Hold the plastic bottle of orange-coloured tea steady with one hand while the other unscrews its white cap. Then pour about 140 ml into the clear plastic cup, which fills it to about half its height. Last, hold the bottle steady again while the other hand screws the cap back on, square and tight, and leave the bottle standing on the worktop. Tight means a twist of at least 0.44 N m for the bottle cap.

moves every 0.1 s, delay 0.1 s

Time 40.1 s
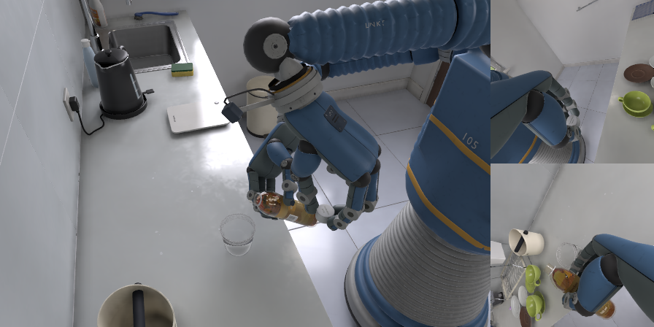C543 R519675402515522404434575507044t526540697i536611699m507609699r478608694e567668562 L536633362499600499412500548020t526450697i541403699m510405699r481431590e614563401

hold
hold
hold
hold
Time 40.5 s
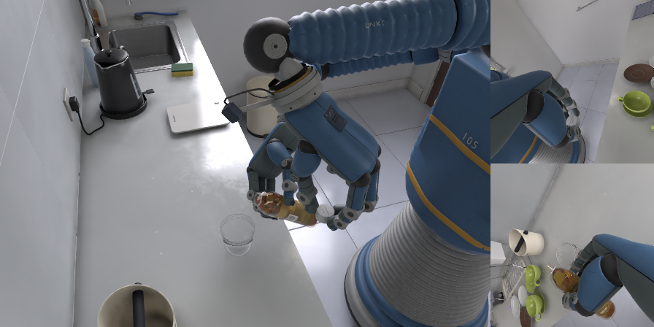C543 R519675402515522404434575507044t526540697i536611699m507609699r478608694e567668562 L536633362499600499412500548020t526450697i541403699m510405699r481431590e614563401

hold
hold
hold
R502500500501500496500
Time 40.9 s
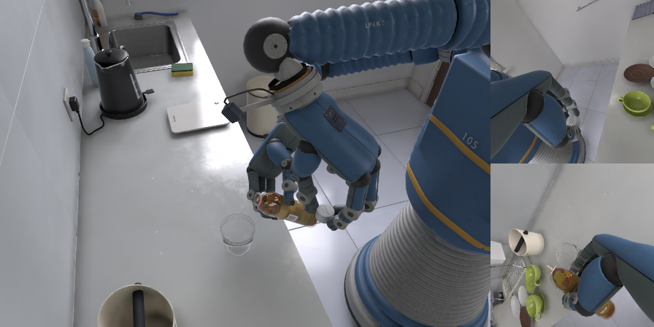C543 R519675402515522404434575507044t526540697i536611699m507609699r478608694e567668562 L536633362499600499412500548020t526450697i541403699m510405699r481431590e614563401

R502503500503500493500
R502511500504500489500
R501518500504500487500
R501516500504500487500
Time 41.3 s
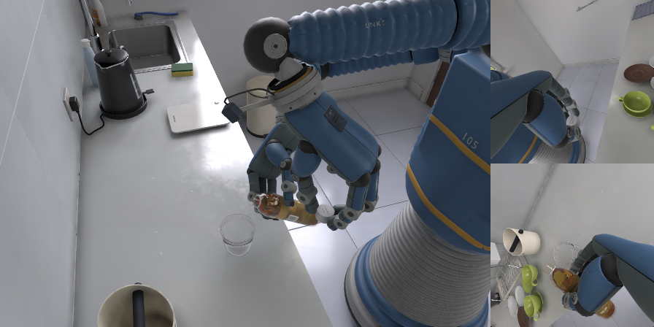C543 R519677402517523404439579508044t526540697i536611699m507609699r478608693e566667561 L536633362499600499412500548020t526450697i541403699m510405699r481431590e614563401

R500507500503500488500
R501498500503500490500e495497486
R501496500504500491500
R502496499504500491500
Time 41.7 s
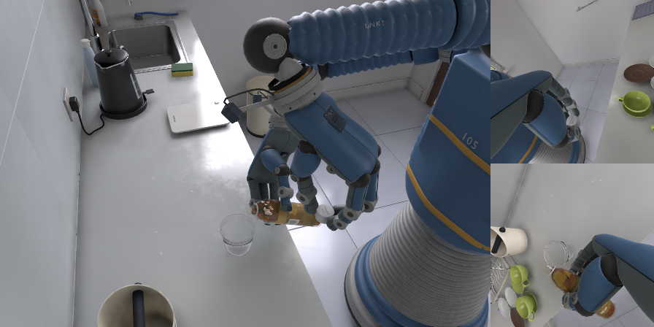C543 R519682402521524405452587511044t526540697i536611699m507609699r478608693e565666559 L536633362499600499412500548020t526450697i541403699m510405699r481431590e614563401

R502495499503500491500
R502495499503500492500
R502496500502500493500
R501495500502500494500
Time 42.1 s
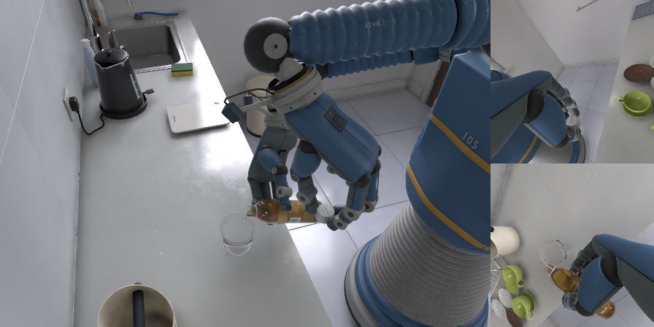C543 R519681402523525406461591515043t526541697i536611699m507609699r478608694e563664555 L536633362499600499412500548020t526450697i541403699m510405699r481431590e614563401

R501496500502500495500
R501495499501500496500
R501496499501500497500
R502497499501500498500
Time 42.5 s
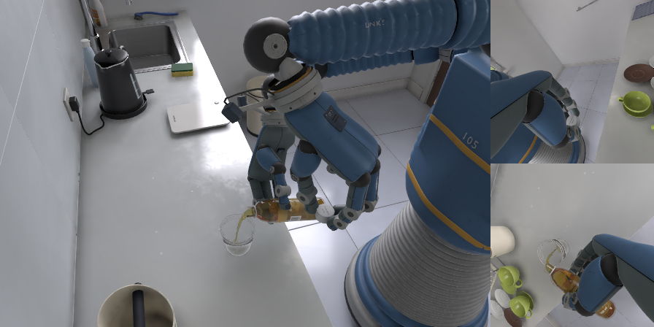C543 R519681402525526407467593517043t527541697i536611699m507609699r478608693e562663553 L536633362499600499412500548020t526450697i541403699m510405699r481431590e614563401

R502497500501500498500
R501497500
hold
R501497499501500498500
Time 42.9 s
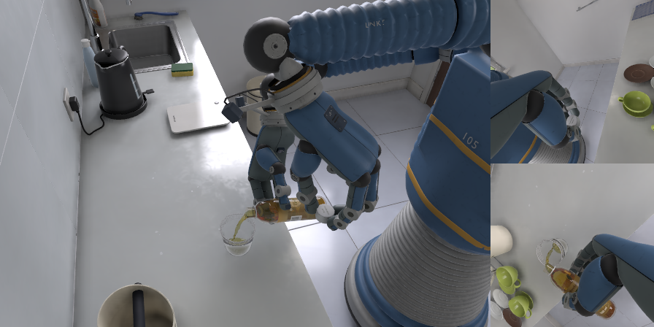C543 R520680402526526407469594517043t527541697i536611699m507609699r478608693e562662553 L536633362499600499412500548020t526450697i541403699m510405699r481431590e614563401

R501498499 Lt501471491
hold
hold
R502497500500500499500
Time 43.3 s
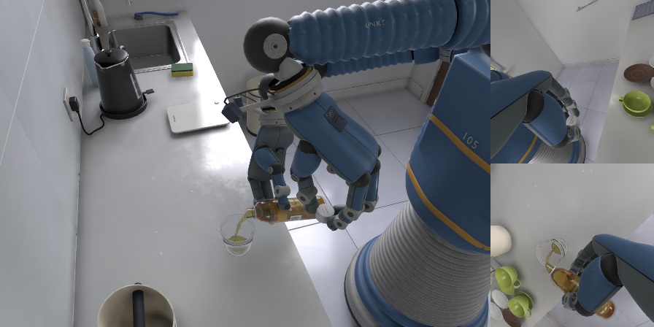C543 R519680402526526407471594518043t527541697i536611699m507609699r478608693e561662552 L536633362499600499412500548021t525450697i541403699m510405699r481431590e614563401

Lt501477493i498514495m500509496r500500499
Lt500482495i498511496m500507497
Lt501483495
Lt501482495
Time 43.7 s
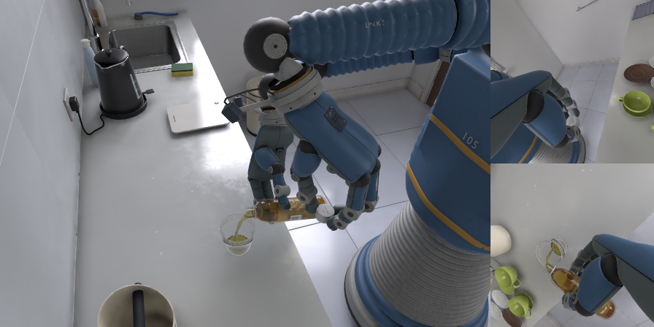C543 R519680402526526407471594518043t527541697i536611699m507609699r478608693e561662552 L536633362499600499412500548021t525451697i541403699m511404699r481431589e614563401

hold
Lt502479494i498513496m500509497r500500501
hold
hold
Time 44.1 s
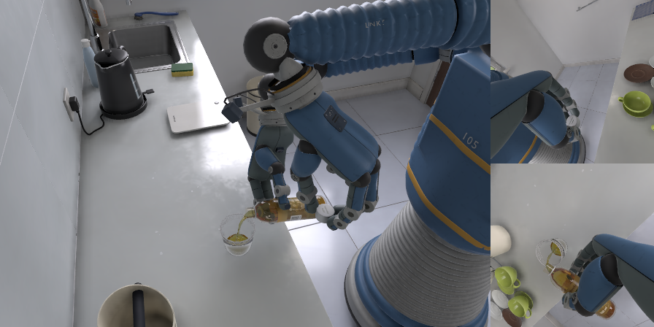C543 R519680402526526407471594518043t527541697i536611699m507609699r478608693e561662552 L536633362499600499412500548021t524451697i541403699m511404699r481431589e614563401

R501497500501500498500
Lt502480494i498512496
hold
R502497499500500499500
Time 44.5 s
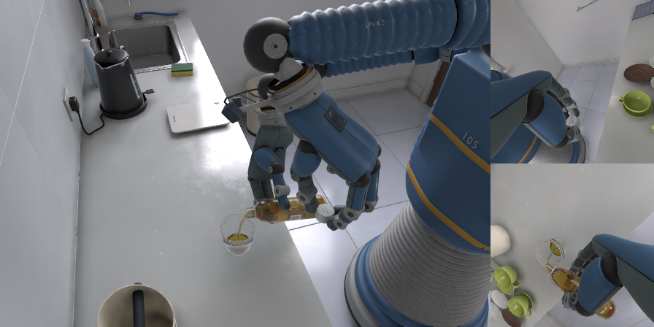C543 R519680402526526407472594518043t527541697i536611699m507609699r478608693e561661551 L536633362499600499412500548021t525451697i541403699m511404699r481431590e614563401

hold
R501497499500500499500
hold
R501497500501500498500
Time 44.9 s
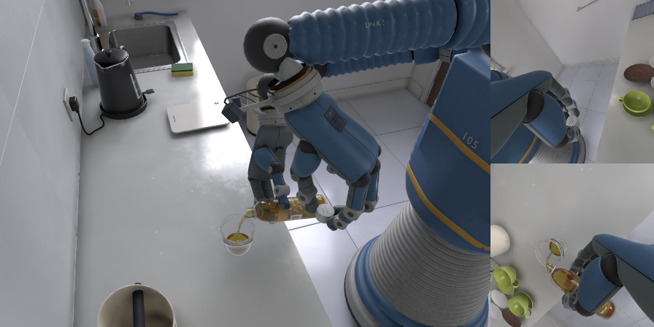C543 R520680402527526407473594518043t527541697i536611699m507609699r478608693e561661551 L536633362499600499412500548021t525451697i541403699m511404699r481431590e614563401

hold
hold
hold
hold
